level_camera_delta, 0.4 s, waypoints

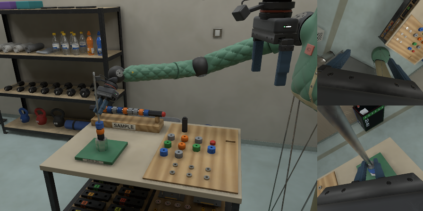R -303 492 1174, -41 71 -58, -82 0 58, 21. L 245 160 589, 0 100 0, -7 0 100, 110. Base. Camera 1503, -1 37 93, 100 2 0

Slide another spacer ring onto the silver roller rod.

R500543500500500501491 L500500500 B500500500
